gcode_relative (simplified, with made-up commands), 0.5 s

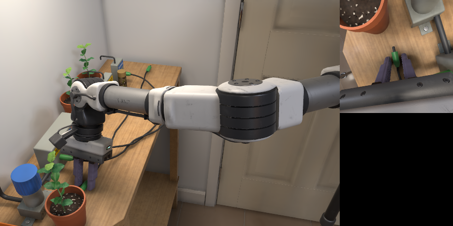R 859 172 15, 6 35 -93, 98 -18 0, 25. Camera 563 657 626, 14 -78 -60, -98 -18 0

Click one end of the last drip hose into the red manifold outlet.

G91 G1 X0.0 Y-0.1 Z-0.3 A0.0 B0.0 C0.0 S2.2
